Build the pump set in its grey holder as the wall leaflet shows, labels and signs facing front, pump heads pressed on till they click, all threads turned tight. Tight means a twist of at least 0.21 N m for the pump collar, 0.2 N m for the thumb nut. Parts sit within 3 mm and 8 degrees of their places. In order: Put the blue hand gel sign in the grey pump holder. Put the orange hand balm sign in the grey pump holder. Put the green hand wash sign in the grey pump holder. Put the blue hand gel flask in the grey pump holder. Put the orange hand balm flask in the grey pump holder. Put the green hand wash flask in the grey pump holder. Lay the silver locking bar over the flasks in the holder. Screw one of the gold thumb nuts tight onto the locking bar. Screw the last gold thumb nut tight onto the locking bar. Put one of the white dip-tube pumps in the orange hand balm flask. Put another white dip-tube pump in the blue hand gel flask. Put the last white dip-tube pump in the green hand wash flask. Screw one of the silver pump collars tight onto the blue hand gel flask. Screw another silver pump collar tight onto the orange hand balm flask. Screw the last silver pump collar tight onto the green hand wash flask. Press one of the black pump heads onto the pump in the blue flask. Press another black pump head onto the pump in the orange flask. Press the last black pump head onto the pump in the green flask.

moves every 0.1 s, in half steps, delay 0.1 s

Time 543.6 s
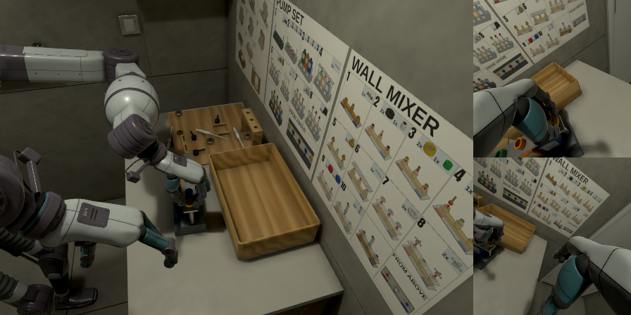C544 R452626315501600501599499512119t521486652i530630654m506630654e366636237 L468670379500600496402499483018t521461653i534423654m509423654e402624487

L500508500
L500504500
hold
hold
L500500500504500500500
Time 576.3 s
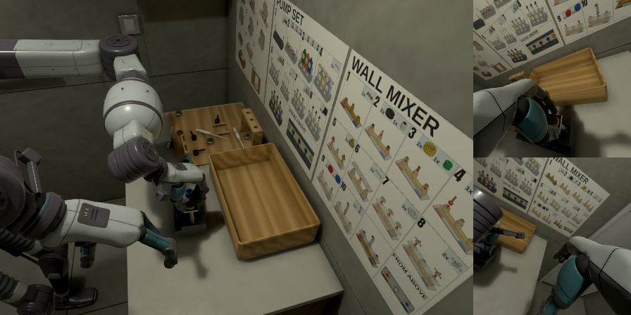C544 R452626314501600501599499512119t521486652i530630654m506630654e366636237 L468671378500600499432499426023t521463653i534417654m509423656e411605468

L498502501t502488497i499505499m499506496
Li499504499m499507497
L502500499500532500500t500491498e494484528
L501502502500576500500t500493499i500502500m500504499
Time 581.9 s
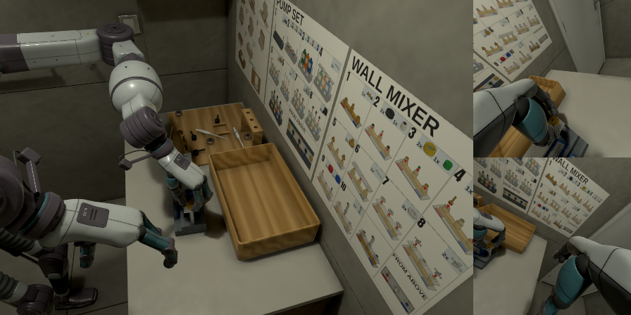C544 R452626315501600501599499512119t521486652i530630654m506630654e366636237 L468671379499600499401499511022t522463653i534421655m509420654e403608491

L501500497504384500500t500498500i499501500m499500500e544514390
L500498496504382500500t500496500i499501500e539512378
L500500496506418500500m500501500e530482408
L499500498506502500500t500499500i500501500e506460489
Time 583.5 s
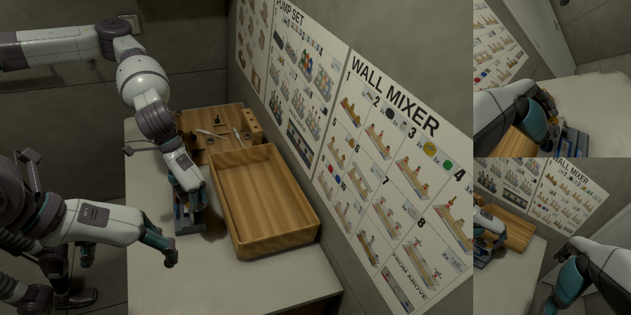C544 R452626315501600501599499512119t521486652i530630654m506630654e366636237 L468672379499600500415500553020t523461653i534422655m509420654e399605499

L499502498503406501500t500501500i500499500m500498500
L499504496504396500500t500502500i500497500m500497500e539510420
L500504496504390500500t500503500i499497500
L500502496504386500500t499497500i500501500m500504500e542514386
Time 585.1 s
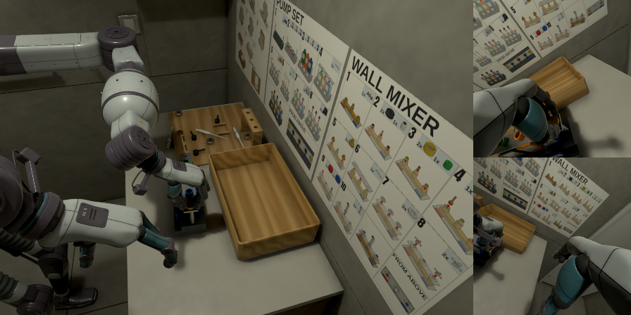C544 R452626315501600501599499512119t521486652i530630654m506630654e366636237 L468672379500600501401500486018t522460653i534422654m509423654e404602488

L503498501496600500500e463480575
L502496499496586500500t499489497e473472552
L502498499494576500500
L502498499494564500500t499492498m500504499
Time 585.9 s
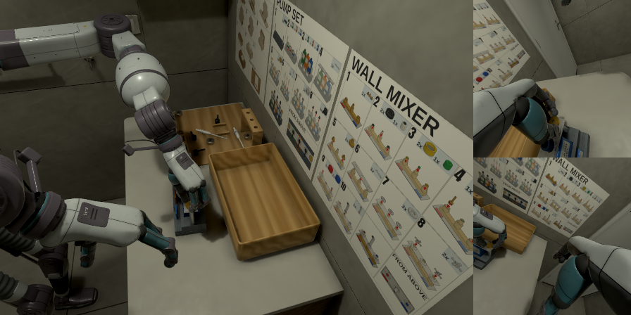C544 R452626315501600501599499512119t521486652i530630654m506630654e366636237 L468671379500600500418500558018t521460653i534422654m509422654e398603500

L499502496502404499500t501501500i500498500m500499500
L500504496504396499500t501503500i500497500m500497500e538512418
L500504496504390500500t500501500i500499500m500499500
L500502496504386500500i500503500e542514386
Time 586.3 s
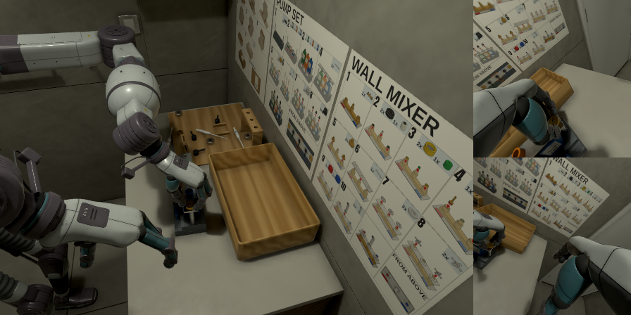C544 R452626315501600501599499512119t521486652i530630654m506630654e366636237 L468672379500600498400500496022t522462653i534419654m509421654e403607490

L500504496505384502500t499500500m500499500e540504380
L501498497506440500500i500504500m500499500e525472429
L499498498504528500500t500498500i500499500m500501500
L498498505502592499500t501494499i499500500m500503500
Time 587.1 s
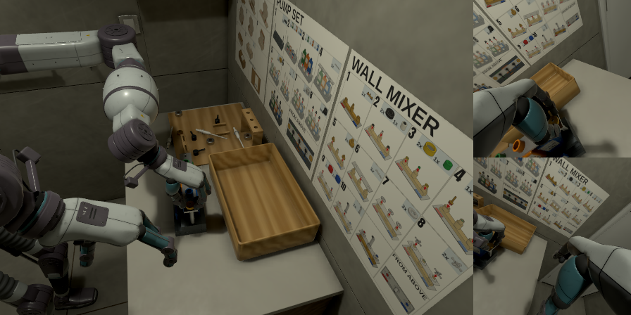C544 R452626315501600501599499512119t521486652i530630654m506630654e366636237 L468671379500600501400500508018t523459652i533421654m509422653e402604492

L503500501496586500500
L503498501496578500500
L503498501494560500500t500494498i499503499m500502499
L503500501496508501500t500498500i500501500m500501500
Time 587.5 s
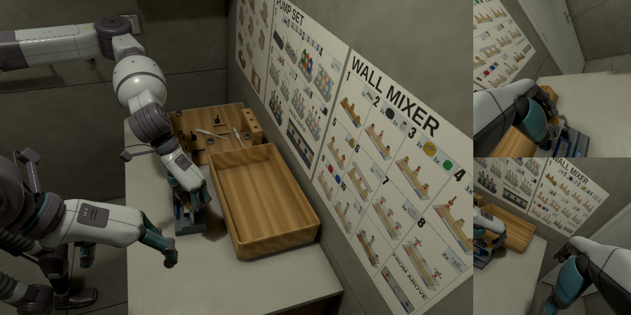C544 R452626315501600501599499512119t521486652i530630654m506630654e366636237 L468672379500600502422499563016t522459652i534422654m509423653e398602500

L502502499498454501500t500501500i500499500m500499500
L499502498500426500500i500499500
L499502498500412500500t500501500m500498500
L499502498501404502500t501501500i500498500
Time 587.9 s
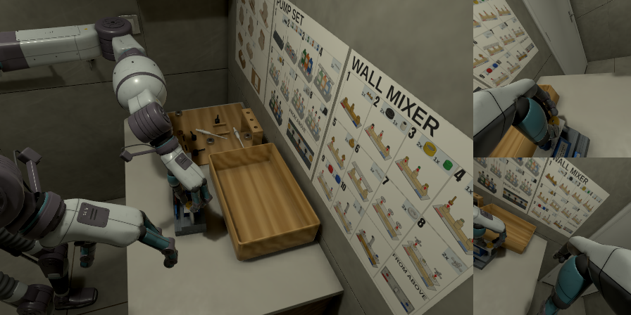C544 R452626315501600501599499512119t521486652i530630654m506630654e366636237 L468671379500600500407500536019t522461653i534421654m509421654e400605496

L500504496503394501500t501502500i500497500m500498500e539514415
L500504496504388500500t500501501i500499500m500499501
L500502496506384500500t499502501m500503501e543518381
L500502496507390501500i500499500e539498383
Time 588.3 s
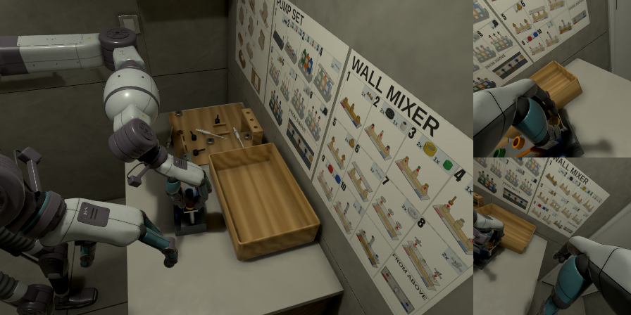C544 R452626315501600501599499512119t521486652i530630654m506630654e366636237 L468671379500600498404499472023t522463653i534419654m509420654e406608484

L500500496504458500500i500499500m500505500e519468445
L499498498504544499500t500497499i499500500m500501499
L497498503502600499500t501493498i499503499m500503498
L496500506500614500500t501489497i499505499m500504498
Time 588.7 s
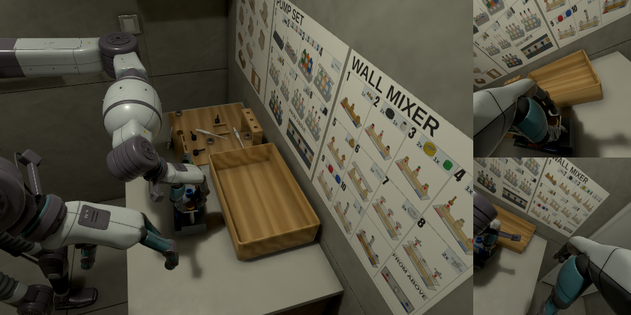C544 R453626314501600501599499512119t521486652i530630654m506630654e366636237 L469671378500600500416500445024t521464654i534418654m509422655e409604475

L500498504496612500500t501488497i500505499m500506498
L501498502496606500500t499490498e459494590
L503498501496596500500i500504499
L502496499496584500500i499504499e474490549
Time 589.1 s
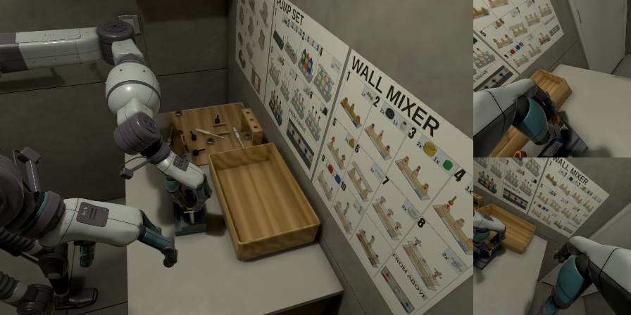C544 R452626315501600501599499512119t521486652i530630654m506630654e366636237 L468672379500600502402500520018t523460653i534421654m509423654e402603493

L503498501494576500500i499504499m499506498
L502498499494550500500t500494499i500502500m500504499
L502500499496496501500t500499500i501500500m500501500e497516503
L499500498499448503500t500501500i500499500m500499500
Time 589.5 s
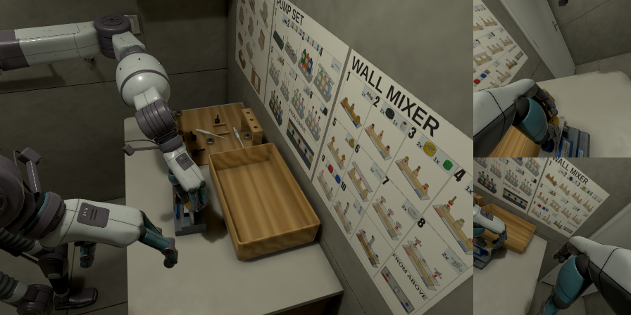C544 R452626315501600501599499512119t521486652i530630654m506630654e366636237 L468672379501600501425500566017t522460653i533422654m509424654e398602500

L499502496501422502500m500498500
L499502498502410499500t500501500i500498500
L499504498502402499500t500501500i500498500m500499500e533510433
L501502497503392501500t500503500i500496500m500497500
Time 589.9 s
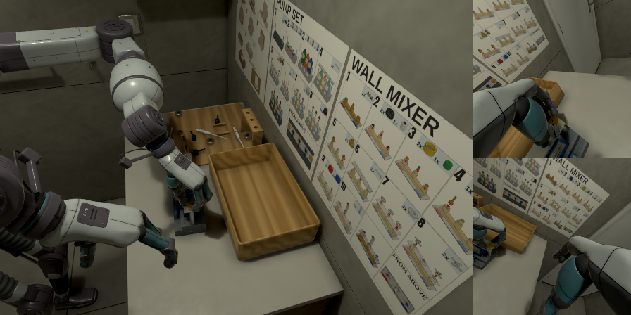C544 R452626315501600501599499512119t521486652i530630654m506630654e366636237 L468671379500600499401500517021t522462653i534420654m509421654e402606492

L500502496504386500500t500499500i500500501m500502500e545512391
L500502496504384500500t500499500i500503501m500505500
L500502494505398502500t500499500m500505500e536492391
L499500496504474500500i500506500m500502500e515462462
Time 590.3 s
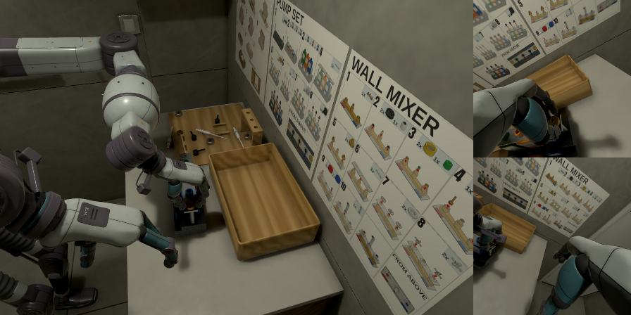C544 R452626315501600501599499512119t521486652i530630654m506630654e366636237 L468672379500600497419499442021t521463654i534420655m509423655e410609472

L499496498504558499500i500506500m500500499
L498500505502606499500i500506500
L498498505500614500500t500497499i500502499m500503498
L497498503497610499500t500492498i499503498m500505498
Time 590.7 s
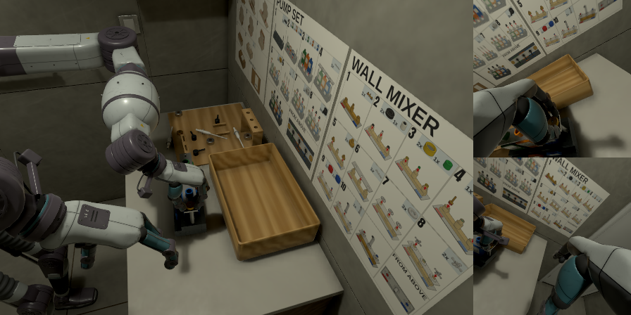C544 R452626315501600501599499512119t521486652i530630654m506630654e366636237 L468672379500600501403500477020t522463654i534424656m509422655e405603485

L498498501496604500500t500488497i498507497m500506498e460496587
L500496500494594500500t500488497i498509497m500506498
L500496500494582500500e476490546
L500496500494574500500
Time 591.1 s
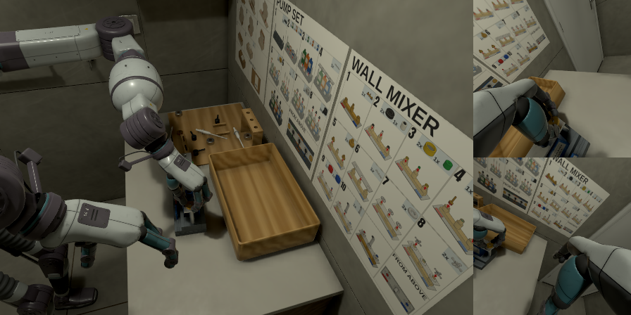C544 R452626315501600501599499512119t521486652i530630654m506630654e366636237 L468672379500600502411499546017t521461653i534423655m509424654e399601498

L500496500496540501500t501495499i499504499m500503499e489508515
L500498500496484501500t500501500i500499500m500501500
L497500499498442501500m500499500
L497502499500420500500t500501500i500499500
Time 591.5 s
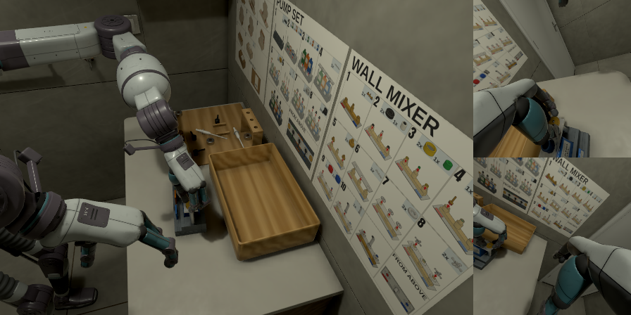C544 R452626315501600501599499512119t521486652i530630654m506630654e366636237 L468671379500600500417500556018t521461653i534423655m509424654e398603499

L499504498503408501500t500501500i500499500m500499499
L501504497503398501500t500502500i500498500m500499499e537510427
L501504497503390501500t500504500i500495500m500496500
L501502497504386500500t501497501i500501500m500499501e543512392
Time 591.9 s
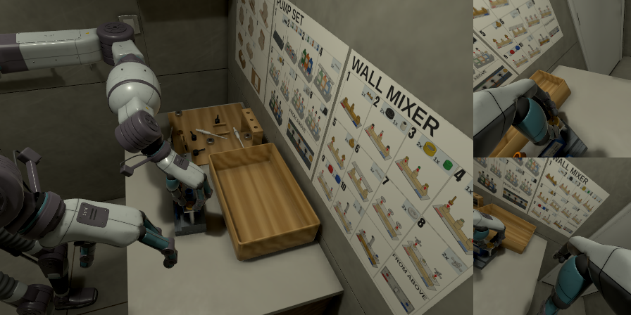C544 R452626315501600501599499512119t521486652i530630654m506630654e366636237 L468672379500600499400500504021t521463653i534421655m509421654e403605491

L499500496505384502500t501495500i500501500m500499501e540512380
L499498496507398501500m500499500e535488389
L499500496506438500500i500502499m500501499
L502500499506476500500t501493498i499505499m499503499e510484466
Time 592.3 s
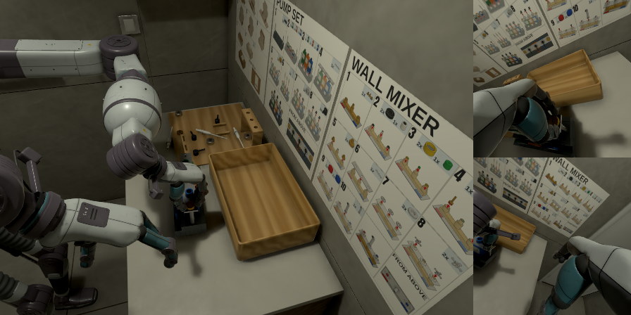C544 R452626314501600501599499512119t521486652i530630654m506630654e366636237 L468671378500600498430499428021t521461654i534420655m509419654e411606468

Lt501490497i499507498m499506498
Lt501490497
L499500503500514500500t501489497i499506498m500504499
L501500502500554500500t501489497e487482553
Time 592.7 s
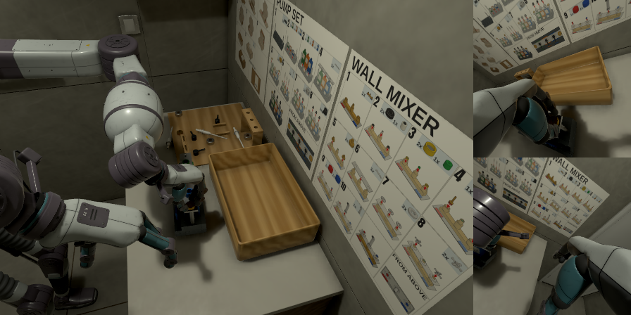C544 R452626315501600501599499512119t521486652i530630654m506630654e366636237 L468671378500600500434500425017t521460653i534423655m508422653e411605467

L501500504498594501500
L500498504497612499500e464474609
L500500504496614500500
L501500504496610500500e458486599
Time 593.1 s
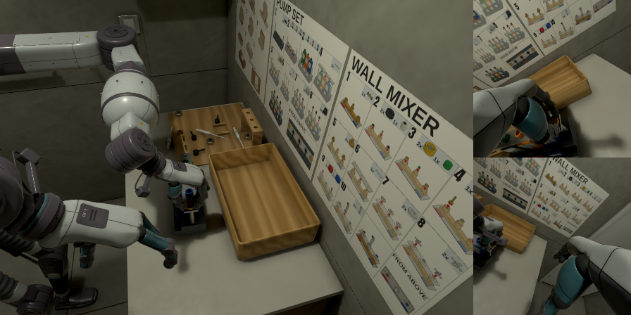C544 R452626315501600501599499512119t521486652i530630654m506630654e366636237 L468671378500600501402500480016t523459653i534423654m508423653e405600486

L503500501496604500500t497491497m500501500e462486582
L503498501495592498500e470474559
L503500503494580500500t495495498i500502499m501499500
L503502503494572500500t497498499i500500501e485490528
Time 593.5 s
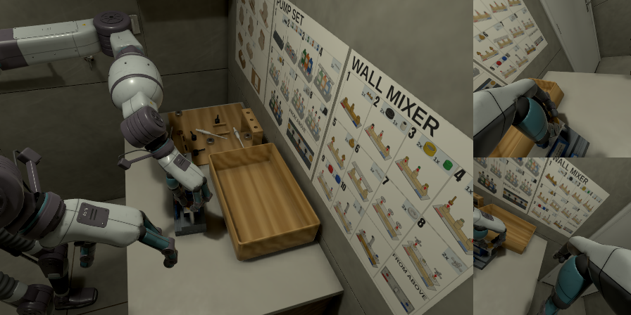C544 R452626315501600501599499512119t521486652i530630654m506630654e366636237 L468671379500600502412500548012t522457652i533426653m508423654e399596498

L503504501496534501500t500501501i500499501e491520516
L503506503498478501500t501503501i500499500m499500500e497552503
L501508502498438501500
L500506500500418500500t501503500i500499499m499499500
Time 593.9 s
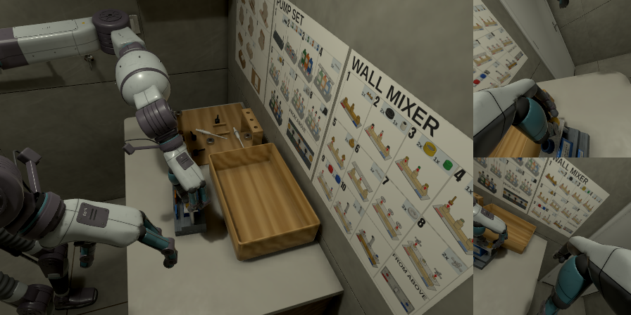C544 R452626315501600501599499512119t521486652i530630654m506630654e366636237 L468671379500600500417500556012t522456652i533425654m509423653e399602499

L499506496503406501500t501504501i500498500
L500508494503398501500t501505500i500497500m500498500
L501506497504390499500t502505501i500495501m500497501e542514406
L501504497504386500500t500503501m501501501
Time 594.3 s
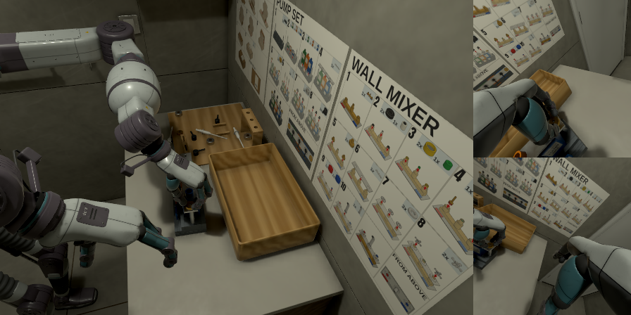C544 R452626315501600501599499512119t521486652i530630654m506630654e366636237 L468671379499600498400499492019t522461652i533422653m508421653e405606486

L501500497506384500500t499503501i500497501m501503501e540512380
L500500496506416500500m501504500e530482408
L499500496504500499500m500505500e506458489
L498500501502576499500t500497500m500501500e481476566
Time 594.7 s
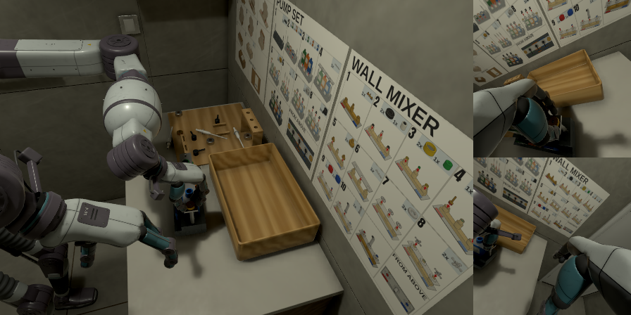C544 R452626314501600501599499512119t521486652i530630654m506630654e366636237 L468671378501600499425500433023t521464653i533419654m509422655e410604472

L498498505500612500500t500493498i500502499m500504498
L498498505497614499500t501489498i500505499m500505498e460494604
L500498500496608500500t501489497m500505497
L502498499496600500500e462492578
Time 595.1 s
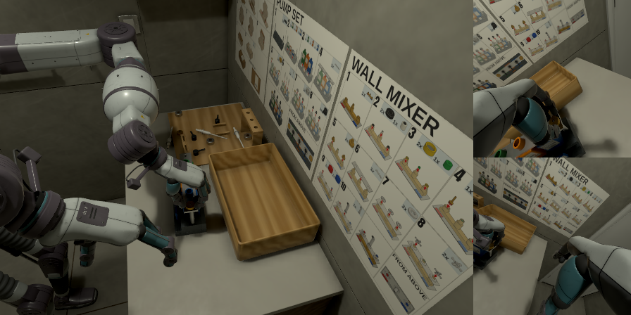C544 R452626315501600501599499512119t521486652i530630654m506630654e366636237 L468671379500600501400500493018t522461653i534420654m509424654e405602487

L504498499496590500500t499491498i499504499m500504499
L501498497494580500500t498492498i499504499m500504499e479492539
L500500496494572500500t497497499i499502499m500501500
L500500496496548500500t496500500m501499501
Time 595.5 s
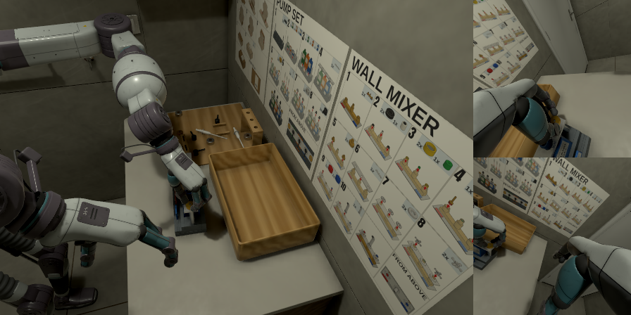C544 R452626315501600501599499512119t521486652i530630654m506630654e366636237 L468671380500600501420499560013t524457652i533421654m508426654e398599500

hold
L501502497498504501500i500499501m501500500
Lt499497499i500500501m500502499
hold
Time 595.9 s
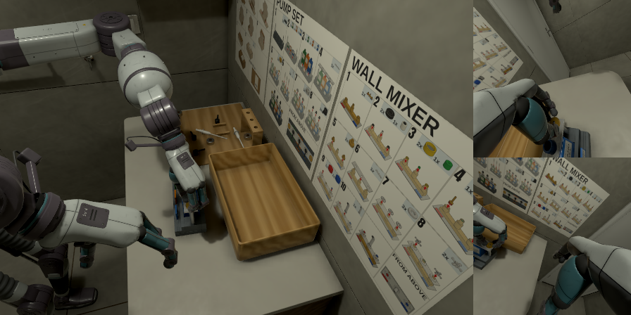C544 R452626314501600501599499512119t521486652i530630654m506630654e366636237 L468671379501600500431500572015t521459653i533422654m509425654e398600500

hold
Lt500499500m500501500
Lt500501500i500499500m500499500
Li500498500
Lt500502500
Li500498500m500498500
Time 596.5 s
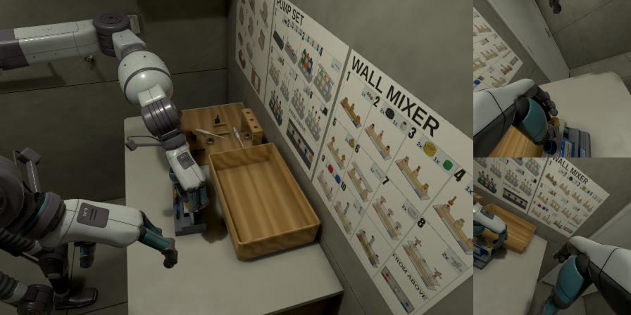C544 R452626315501600501599499512119t521486652i530630654m506630654e366636237 L468671379500600500430500572017t522460652i533421654m509425654e398600501

Lt500504500i500497500m500497500
Lt500506500i500496500m500495500
Li500498500
hold
L500500500500498500500m500497500
